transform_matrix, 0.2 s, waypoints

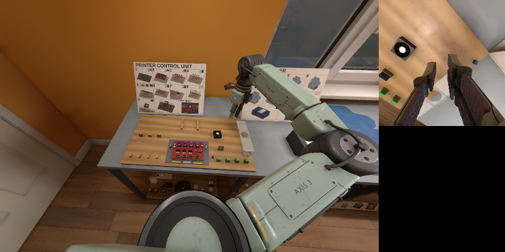R 731 -186 121, -1 0 -100, 71 -70 -1, 18. Base. Head 4 48. Camera 234 6 568, 67 5 -74, 7 -100 0
matrix: 0.702 0.712 -0.008 0.731 0.712 -0.702 0.005 -0.186 -0.002 -0.009 -1.000 0.121; gripper: 0.018
base: 0.000 0.000 0.000
head: 0.069 0.839

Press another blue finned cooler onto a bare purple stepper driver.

matrix: 0.846 0.533 0.002 0.773 0.533 -0.846 -0.004 -0.252 0.000 0.004 -1.000 0.083
